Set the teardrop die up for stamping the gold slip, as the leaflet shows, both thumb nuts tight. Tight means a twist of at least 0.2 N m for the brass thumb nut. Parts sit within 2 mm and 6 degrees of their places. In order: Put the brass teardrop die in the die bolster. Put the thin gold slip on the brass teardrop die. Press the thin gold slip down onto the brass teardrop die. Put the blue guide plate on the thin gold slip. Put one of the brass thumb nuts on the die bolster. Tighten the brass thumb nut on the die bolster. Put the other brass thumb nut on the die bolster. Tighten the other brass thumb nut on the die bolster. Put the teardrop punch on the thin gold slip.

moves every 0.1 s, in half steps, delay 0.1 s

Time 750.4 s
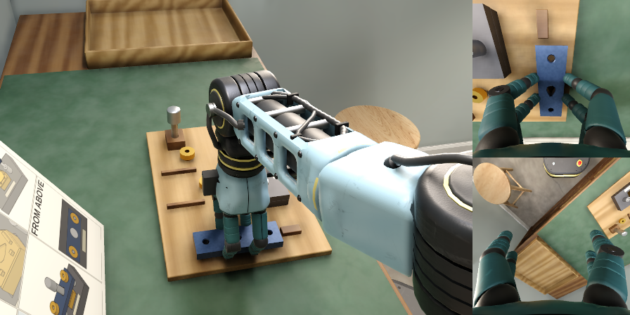C538 R536554489500600500453500412112t519434631i519566631m481566631r481434631e609512507 L508622365500600500521500402034t519525630i519475631m481475631r481525630e544550300

L515434556500578500500e468476530
L517438568500588500500e458468539
L517444575500592500500
L517448577500592500500
L518450578500592500500
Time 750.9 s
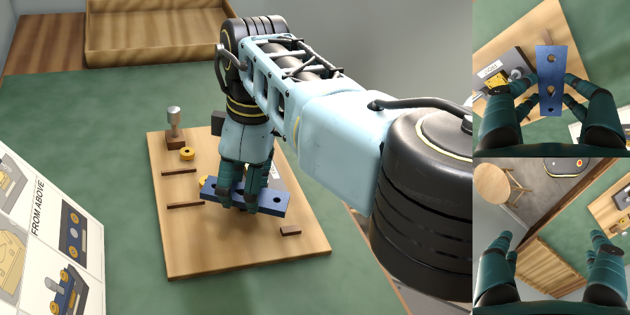C538 R536554489500600500453500412112t519434631i519566631m481566631r481434631e609512507 L510610377501600500467500406034t519525630i519475631m481475631r481525630e538546305

L518450580500592500500
L519452582500594500500
L518456580502592499500e460468568
L517474577502588499500e465472565
L516496566502580499500e470480561
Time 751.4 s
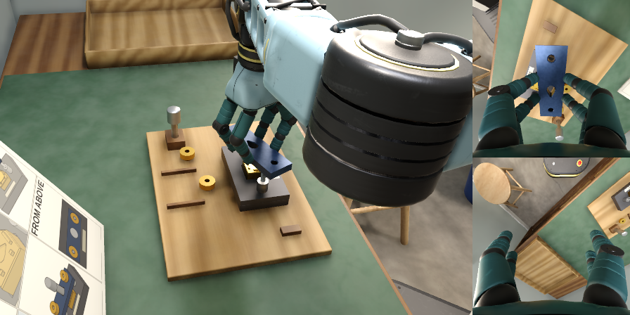C538 R536554489500600500453500412112t519434631i519566631m481566631r481434631e610512507 L513601393501600499416500445034t519525630i519475631m481475631r481525630e529539317

L513520546500560500500
L509532527501538502500
L505528509
hold
L502504499502502499500
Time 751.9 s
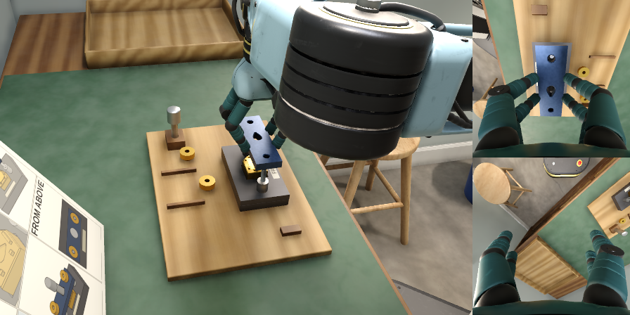C538 R536554489500600500453500412112t519434631i519566631m481566631r481434631e610512507 L515606400500600499403500476034t519525630i519475631m481475631r481525630e524538326

hold
hold
hold
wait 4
L503498501501500502500
L503502501
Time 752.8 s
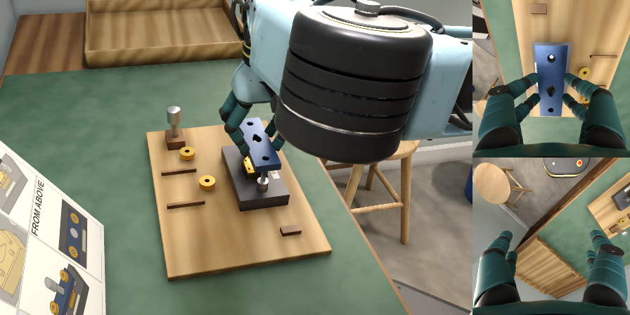C538 R536554489500600500453500412112t519434631i519566631m481566631r481434631e610512507 L515606400501600500403501477034t519525630i519475631m481475631r481525630e524538326

L503506501
L502508499
L502510499
L502510499
L502510499
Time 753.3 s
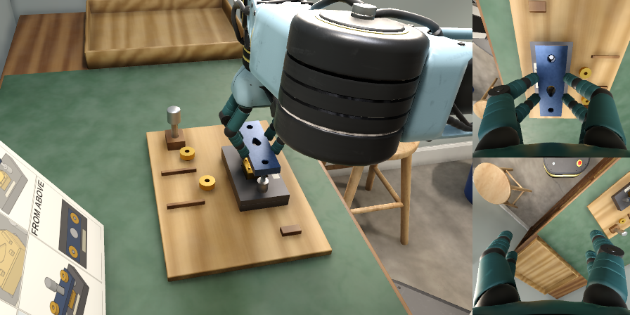C538 R536554489500600500453500412112t519434631i519566631m481566631r481434631e610512507 L515608401500600500403500477034t519525630i519475631m481475631r481525630e524539326

L503510501
L504510501
L504510501
L504510499
L502510499
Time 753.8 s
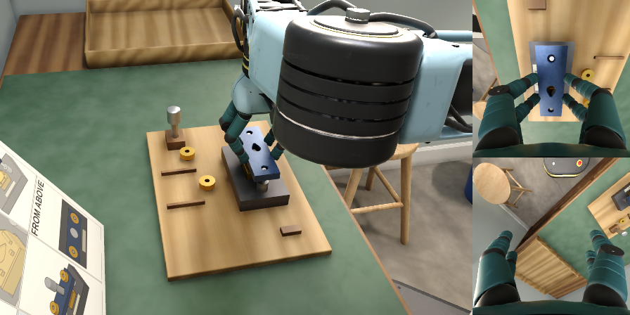C538 R536554489500600500453500412112t519434631i519566631m481566631r481434631e610512507 L515611401500600500403500477034t519525630i519475631m481475631r481525630e524540326

L502510499
L502510499
L502510499
L502512499
L502512499
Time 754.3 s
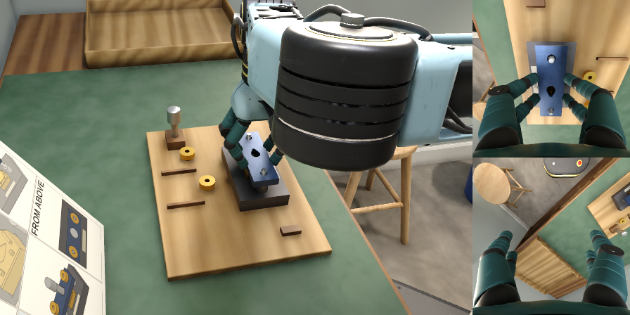C538 R536554489500600500453500412112t519434631i519566631m481566631r481434631e610512507 L515614401500600500403500477034t519525630i519475631m481475631r481525630e523541326

L504508499
hold
L502496499
hold
hold
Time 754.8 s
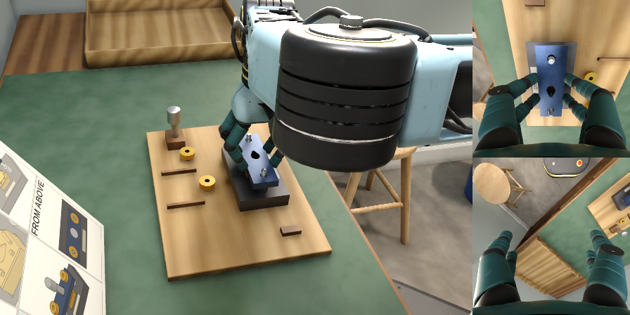C538 R536554489500600500453500412112t519434631i519566631m481566631r481434631e610512507 L515615401500600500403500477034t519525630i519475631m481475631r481525630e523541327

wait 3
L502500499t500486496i500524491m500524491r500476491
Lt500495499i500509498m500509498r500492498
Lt500501500i500499500m500499500r500501500
Lt500503500i500497500m500497500r500503500
Lt500505500i500495500m500495500r500505500
Lt500506500i500494500m500494500r500506500
Li500496500m500496500
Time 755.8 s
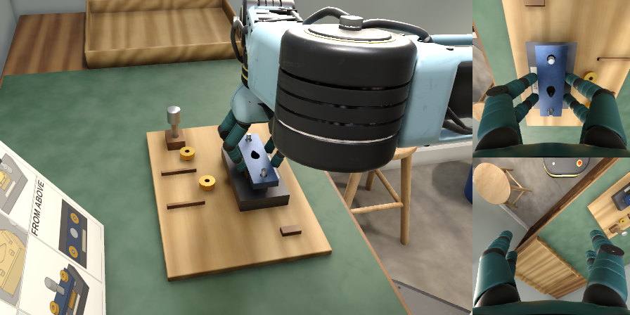C538 R536554489500600500453500412112t519434631i519566631m481566631r481434631e610512507 L515615401500600500403500477041t519528630i519471631m481471631r481528631e523541327

L504498501r500502500
hold
hold
hold
L502478499500496500500
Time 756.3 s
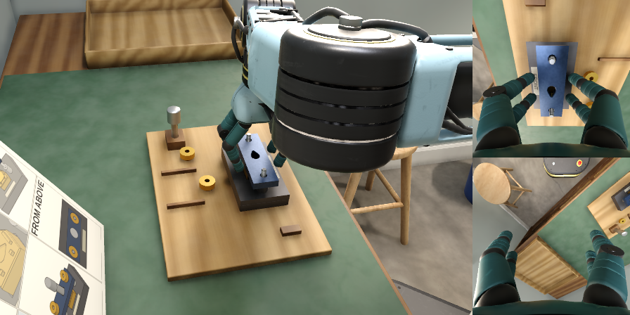C538 R536554489500600500453500412112t519434631i519566631m481566631r481434631e610512507 L515615401500600500403500477049t519533630i519468631m481468631r481532631e523541327

L499460498500488500500t500495500i500506500m500506500r500494500
L492450496500468500500t500489500i500512500m500512500r500488500
L484454495500444500500t500489500m500512500
L466470492500418500500t500489500i500511500m500511500r500489500
L450484489500398500500t500498500i500505499m500505499r500496499e501492502
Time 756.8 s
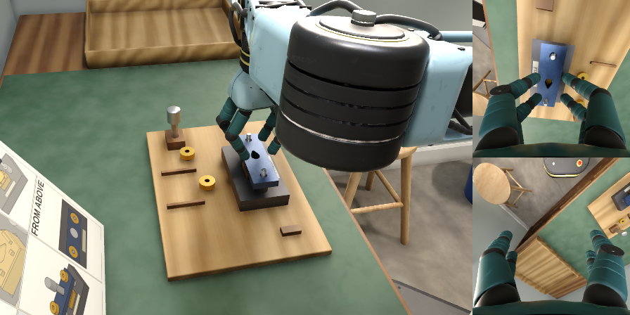C538 R536554489500600500453500412112t519434631i519566631m481566631r481434631e610512507 L513608400500600500409500458028t519522630i519478631m481478631r481522631e524540325

L440500484500386500500t500492497i500515495m500514495r500486495e500498500
L435510484500380500500t500499500i500503499m500503499r500498499e497502505
L439520482500378500500t500492498i500511496m500512496r500488496e496504508
L444530485500380500500t500500502i500496503m500496503r500503503
L456538487501390502500t500497499i500505499m500505499r500495499
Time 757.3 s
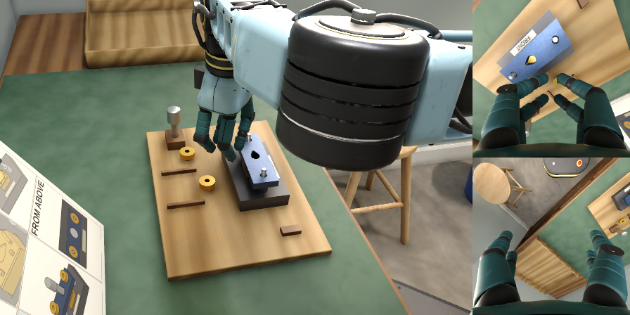C538 R536554489500600500453500412112t519434631i519566631m481566631r481434631e610512507 L501609397501600500466501406008t519514629i519490628m481490628r481510628e524540325

L468542492499404503500t500504502i500495503m500495503r500505503
L481542494499430503500t500502501i500495502m500495502r500505502
L491540497501454502500r500505502
L497526499i500497501
L502514499
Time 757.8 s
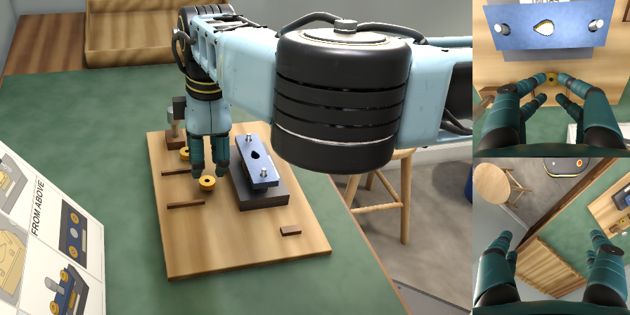C538 R536554489500600500453500412112t519434631i519566631m481566631r481434631e610512507 L495617396500600500521500402016t519516631i519485631m481485631r481515631e523542327

L502504499500498500500
hold
hold
hold
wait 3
L502510499
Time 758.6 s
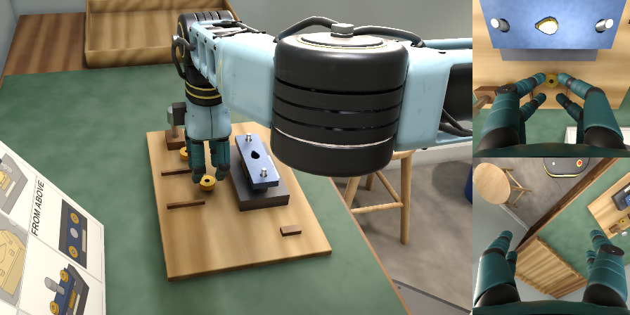C538 R536554489500600500453500412112t519434631i519566631m481566631r481434631e610512507 L495618396500600500523500403016t519516631i519484631m481484631r481515631e523543327

L501520497
L503530497
L504530499
L504526499
L502518499
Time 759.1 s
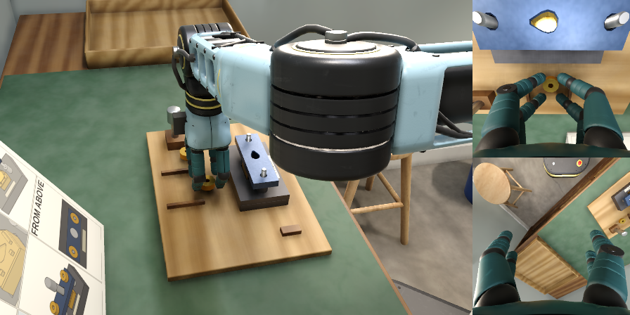C538 R536554489500600500453500412112t519434631i519566631m481566631r481434631e610512507 L495623396500600500523500403016t519516631i519484631m481484631r481516631e523545327

L502512499
hold
hold
Lt500496500i500505500m500505500r500496500
hold
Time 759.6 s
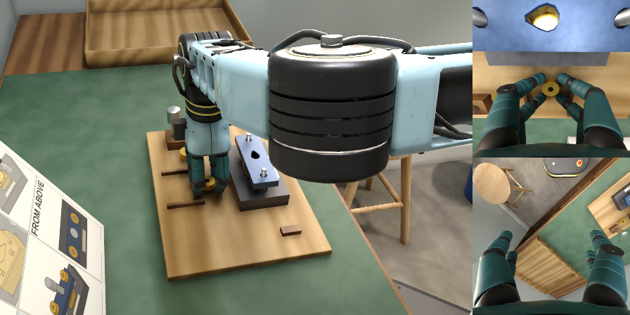C538 R536554489500600500453500412112t519434631i519566631m481566631r481434631e610512507 L495625396500600500523500403016t519516631i519484631m481484631r481515631e522546328

Lt500496500i500505500m500505500r500495500
Lt500496500i500505500m500505500r500495500
Lt500496500i500505500m500505500r500495500
Lt500496500i500506500m500505500r500495500
Lt500495500i500505500m500505500r500495500
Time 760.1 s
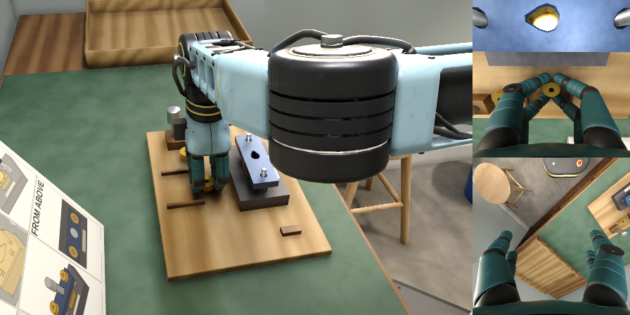C538 R536554489500600500453500412112t519434631i519566631m481566631r481434631e610512507 L495625396500600500523500403002t519510631i519491631m481492631r481509631e522546328

Lt500498499i500504498m500504498r500497498
Lt500495497i500510495m500510495r500491495
Lt500489495i500518491m500518491r500483492
Lm500518491r500483492
Li500516492
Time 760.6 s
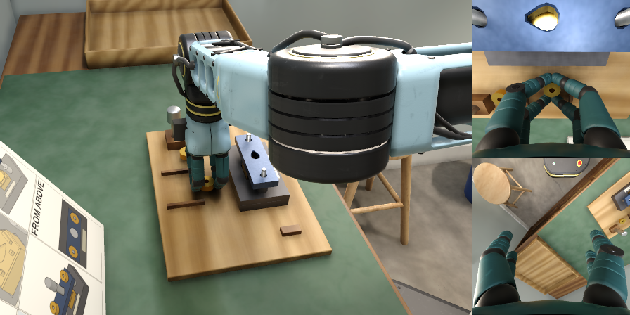C538 R536554489500600500453500412112t519434631i519566631m481566631r481434631e610512507 L495625395500600500523500403000t519507630i519495631m481495631r481506631e522546328

hold
hold
L503484501500490500500e499486504
L503470503500480500500e499484504
L506460506500456500500
L511460509500434500500
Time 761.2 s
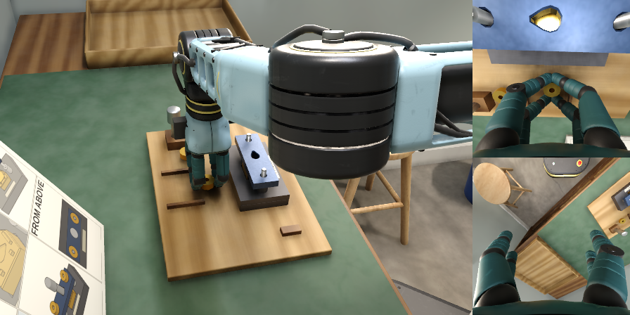C538 R536554489500600500453500412112t519434631i519566631m481566631r481434631e610513507 L495623396500600500527500404000t519506630i519495631m481495631r481506631e522544328

L517460513500410500500
L520460516500394500500
L524460521500384500500e497482511
L527462525500380500500e497480511
L530464526500380500500e497478516
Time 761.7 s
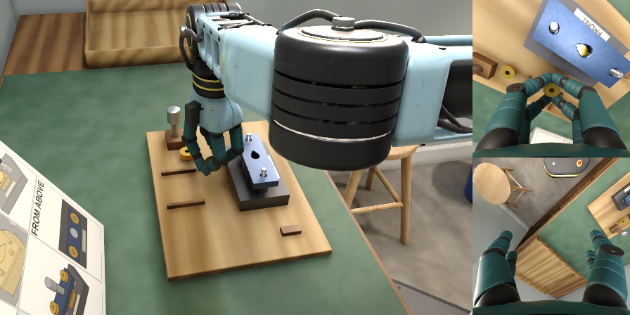C538 R536554489500600500453500412112t519434631i519566631m481566631r481434631e610512507 L498616398500600500576500435000t519506630i519495631m481495631r481506631e523542328

L530464528500380500500e497480516
L530464526500378500500e497482516
L530464528500378500500e496480520
L530464528500378500500e496480520
L530466528500380500500e497478522
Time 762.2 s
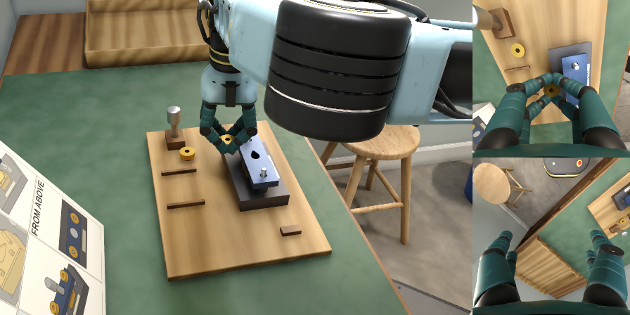C538 R536554489500600500453500412112t519434631i519566631m481566631r481434631e610512507 L503609404500600500599500514000t519506630i519495631m481495631r481506631e522538331

L532470527502382499500e497482522
L532474527500384500500e497482522
L530484526500396500500e497484522
L524498521500412500500
L518516515500438500500
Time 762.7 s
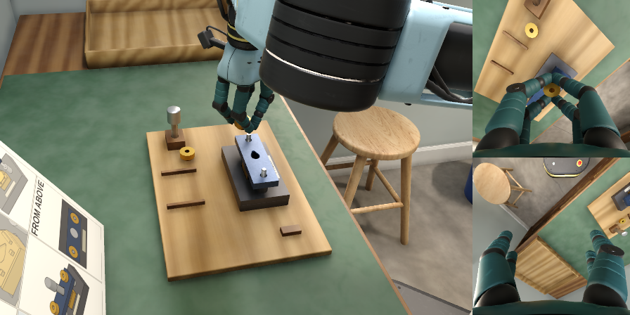C538 R536554489500600500453500412112t519434631i519566631m481566631r481434631e610512507 L509603409500600500559500581000t519506630i519495631m481495631r481506631e522534335

L511528507500462500500
L507524502
hold
hold
L502500499
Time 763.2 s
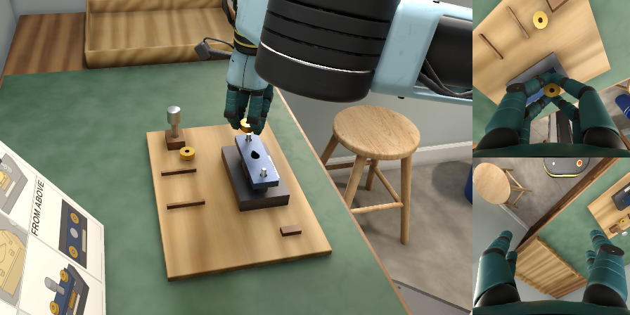C538 R536554489500600500453500412112t519434631i519566631m481566631r481434631e610512507 L511607411500600500533500594000t519506630i519495631m481495631r481506631e521534337

hold
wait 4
L504500501
L506502500
L507504502
L504508501
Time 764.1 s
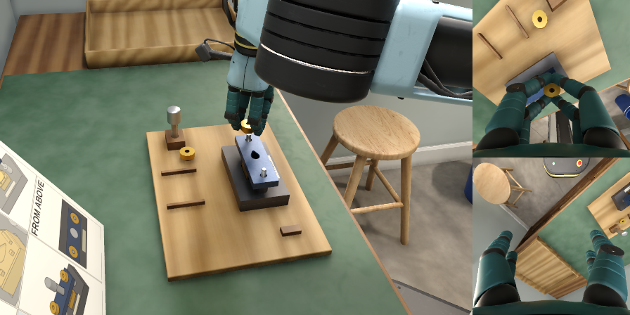C538 R536554489500600500453500412112t519434631i519566631m481566631r481434631e610512507 L512607411500600500533500594000t519506630i519495631m481495631r481506631e521534337

L504510501
L502512499
L502512499
L502512499
L502512499
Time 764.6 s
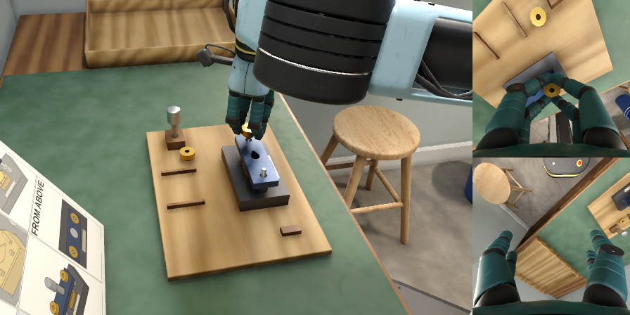C538 R536554489500600500453500412112t519434631i519566631m481566631r481434631e610512507 L512610412500600500533500594000t519506630i519495631m481495631r481506631e521535338

L502512499
L502510499
L502498499
hold
hold
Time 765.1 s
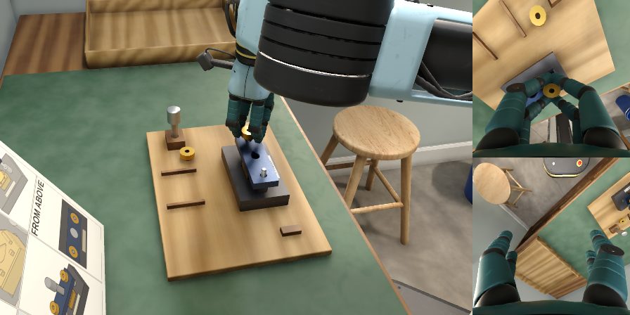C538 R536554489500600500453500412112t519434631i519566631m481566631r481434631e610512507 L512611411499600500533500594000t519506630i519495631m481495631r481506631e520536338

hold
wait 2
L502500499500508500500
L502500499500548500500
L500500500502594499500
L500498500502632499500e499506503
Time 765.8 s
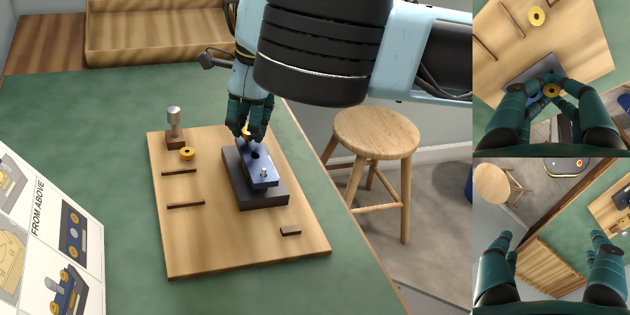C538 R536554489500600500453500412112t519434631i519566631m481566631r481434631e610512507 L512611411500600500539500592000t519506630i519495631m481495631r481506631e520536338

L501498502500650500500
L503498501500656500500
L503498501500656500500
L503500501500656500500e499506503
L503498501500656500500
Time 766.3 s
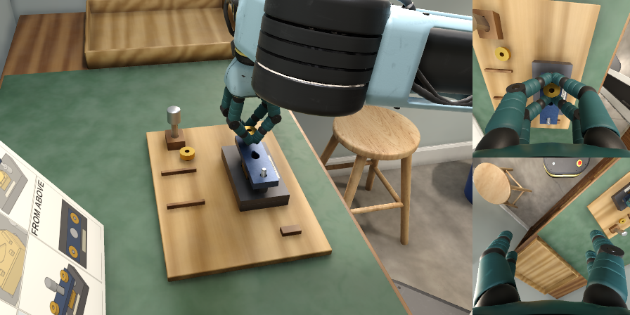C538 R536554489500600500453500412112t519434631i519566631m481566631r481434631e610512507 L512611412500600500598500519000t519506630i519495631m481495631r481506631e520538337

L502498499500658500500
L502498499500658500500e499504503
L502498499500658500500
L502498499500656500500
L502498499500656500500e499506503
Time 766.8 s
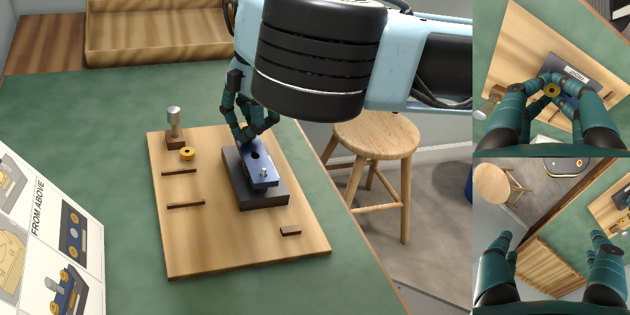C538 R536554489500600500453500412112t519434631i519566631m481566631r481434631e610512507 L512611412500600500562500422000t519506630i519495631m481495631r481506631e520539337

L502498499500656500500
L502498499500656500500
L502498499500656500500e499504503
L501498497500658500500
L501498497500658500500
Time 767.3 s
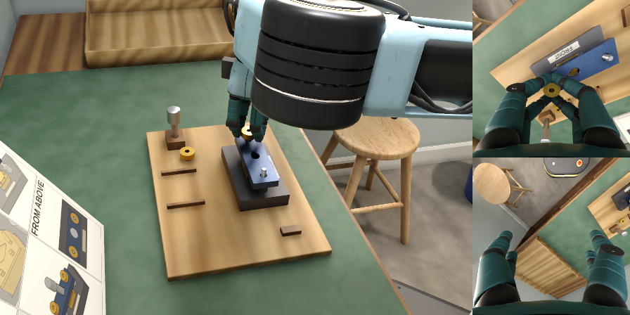C538 R536554489500600500453500412112t519434631i519566631m481566631r481434631e610513507 L512611412500600500460500408000t519506630i519495631m481495631r481506631e520540337

L502498499500658500500e499502503
L500498500500656500500
L500498500500656500500
L500498500500656500500e499504503
L500498500500658500500
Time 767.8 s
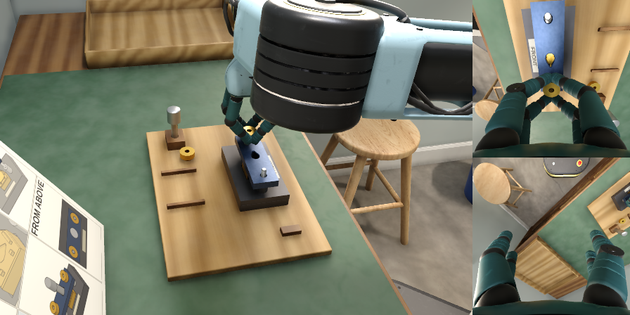C538 R536554489500600500453500412112t519434631i519566631m481566631r481434631e610512507 L512611412501600500400501493000t519506630i519495631m481495631r481506631e520541337

L500498500502658499500e500500500
L500498500502658499500t499495497i500510494m500510494r500490494
L500498500502642499500t499503499i500499498m500499498r500500498
L502498499501560502500t500508501i500492500m500492500r500508500e500500500
L502498499501466502500t500508501i500492500m500491500r500508501
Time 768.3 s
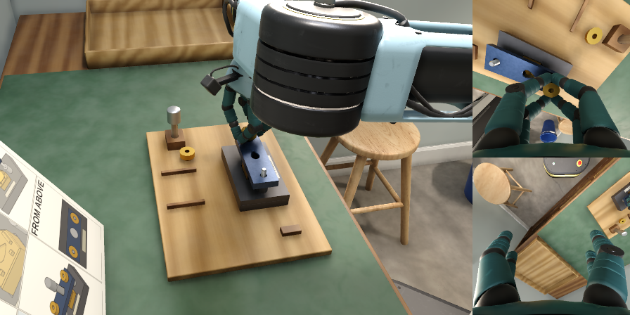C538 R536554489500600500453500412112t519434631i519566631m481566631r481434631e610512507 L512611412501600499446501584000t519507630i519494631m481494631r481506630e520542337

L502498499501390502500i500492501m500491501r500508501e501492502
L502498499500356500500m500494501r500504501
L502498499500344500500i500498500m500498500
L502498499500342500500m500501500e499496504
L502500499500342500500i500501500
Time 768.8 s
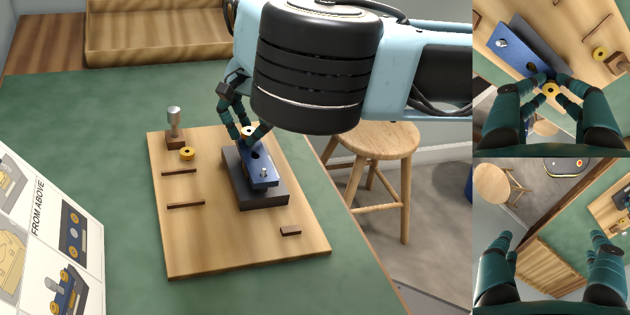C538 R536554489500600500453500412112t519434631i519566631m481566631r481434631e610512507 L512611412500600500410500544014t519515631i519485631m481484631r481515631e520541337

L502500499500342500500
L502500499500342500500e500492506
L502498499500340500500
L502498499500340500500
L502498499500342500500
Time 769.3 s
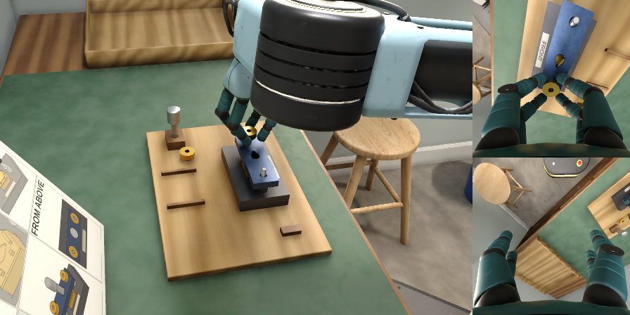C538 R536554489500600500453500412112t519434631i519566631m481566631r481434631e610512507 L512611412500600500420500440013t519515631i519486631m481486631r481515631e520540337

L502500499500342500500e499496504
L502500499500342500500
L502498499500342500500
L502498499500342500500e500492506
L502498499500342500500
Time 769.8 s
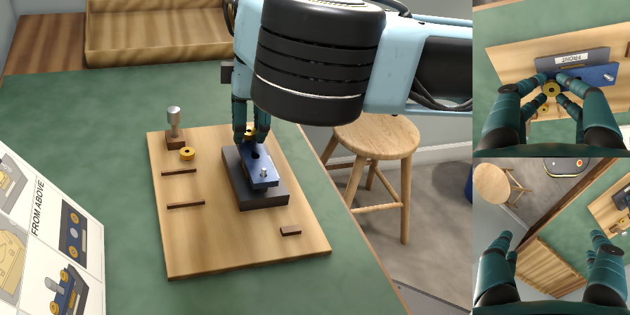C538 R536554489500600500453500412112t519434631i519566631m481566631r481434631e610512507 L512611412500600500518500402013t519515631i519486631m481486631r481515631e520539337

L502498499500340500500
L504498499500340500500e501492502
L504500499500342500500
L502500499500342500500
L502500499500342500500e500494506
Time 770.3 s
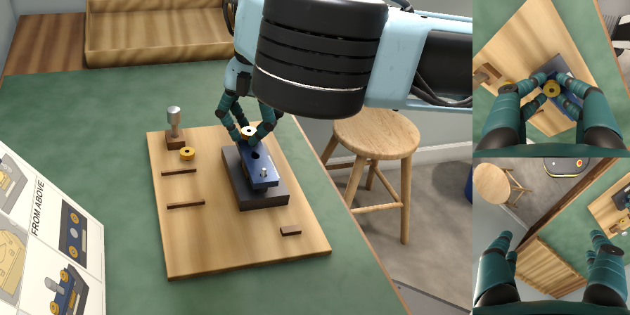C538 R536554489500600500453500412112t519434631i519566631m481566631r481434631e610512507 L512611412500600500596500472013t519515631i519486631m481486631r481515631e520538338

L502498499500342500500
L502498499500342500500t500496500i500505500m500505500r500494500
L502498499498342501500e500492506
L502498499498348501500t500496500i500505500m500505500r500494500
L502498499498390501500t500496500i500505500m500505500r500494500
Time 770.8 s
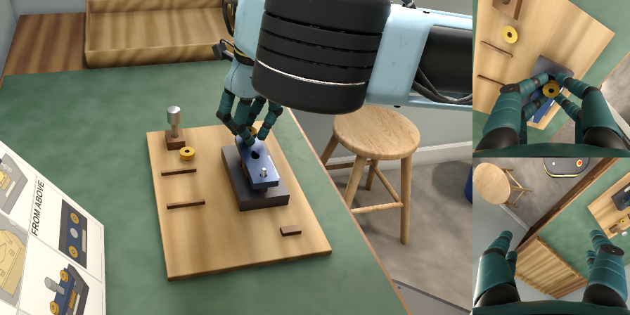C538 R536554489500600500453500412112t519434631i519566631m481566631r481434631e610512507 L512611412501600500569499572007t519512631i519489631m481489631r481511631e520537338

L502498499501438502500t500496500i500505500m500503500r500494500
Lt500496500i500505500m500499500
Lt500499500i500502499m500502499r500498499
L502500499500498500500t500496498i500508496m500509496r500491496
Lt500492496i500514493m500516494r500485493
